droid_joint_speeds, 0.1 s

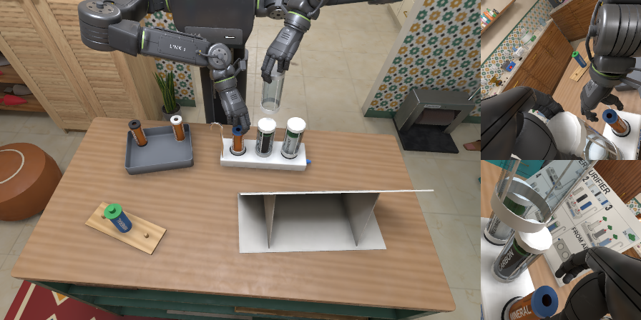R joints 100 10 -106 113 56 -62 81, 428 108 166, 0 0 -100, 82 57 0, 53, tips 13 5 105, 20 71 105, 6 72 105, -9 34 55, -18 33 50. L joints 145 74 -121 136 100 -62 28, 391 198 328, 0 -1 -100, -82 57 -1, 49, tips 13 -7 105, 20 -68 105, 5 -69 105, -9 -36 47, -18 -35 42. Torso joints 740. Base. Camera 1016 143 775, -59 -3 -80, -7 100 2

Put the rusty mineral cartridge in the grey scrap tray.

[-0.23, -0.04, -0.12, -0.06, -0.29, 0.03, 0.10, 0.42, 0.000, 0.000, 0.000, 0.000, -0.010, 0.000, 0.000, -0.012, 0.000, 0.000, 0.000, 0.000, 0.000, 0.000, 0.000, 0.00, 0.00, 0.00, 0.01, 0.00, 0.00, 0.00, 0.57, 0.000, 0.000, 0.000, 0.000, 0.000, 0.000, 0.000, 0.000, 0.000, 0.000, 0.000, 0.000, 0.000, 0.000, 0.000, 0.000, 0.000, 0.000, 0.00]
